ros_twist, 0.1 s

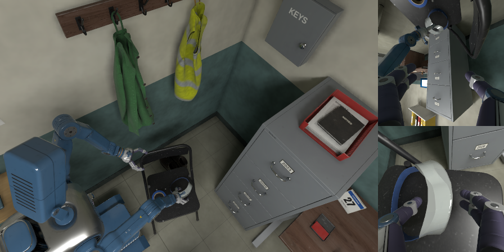R 693 -138 508, 61 2 -79, -9 -99 -10, 74, tips 0 -46 145, 12 45 147, -12 45 147. L 533 123 894, 62 -56 -55, 70 71 5, 96, tips 0 57 145, 12 -56 147, -12 -56 147. Camera 337 -411 2255, 38 36 -85, 79 -60 9

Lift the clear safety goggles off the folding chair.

right_twist: {linear: {x: 0.000, y: 0.000, z: 0.000}, angular: {x: 0.00, y: 0.00, z: 0.00}}
right_gripper: {position: 0.074}
right_thumb: {thumb_x: 0.000, thumb_y: 0.000, thumb_z: 0.000}
right_index: {index_x: 0.000, index_y: 0.000, index_z: 0.000}
right_middle: {middle_x: 0.000, middle_y: 0.000, middle_z: 0.000}
left_twist: {linear: {x: 0.000, y: 0.000, z: 0.000}, angular: {x: 0.00, y: 0.00, z: 0.00}}
left_gripper: {position: 0.096}
left_thumb: {thumb_x: 0.000, thumb_y: 0.000, thumb_z: 0.000}
left_index: {index_x: 0.000, index_y: 0.000, index_z: 0.000}
left_middle: {middle_x: 0.000, middle_y: 0.000, middle_z: 0.000}
